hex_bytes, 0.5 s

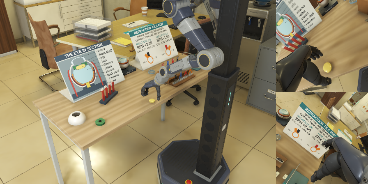R 332 542 1840, 0 100 0, -76 0 65, 96, tips 15 -12 123, 21 106 124, 4 106 125, -13 107 122, -28 104 102. L 68 848 1333, 0 100 0, 75 0 -66, 76, tips 15 -1 124, 21 -92 125, 4 -93 126, -12 -93 122, -27 -91 108. Base. Camera 891, -1 52 85, 100 2 0

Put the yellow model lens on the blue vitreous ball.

8008008008008008000008008008008008008008008008008008008008008008008167F68978008008006298007838008018868007FF8828007FF87880080789F815800800800
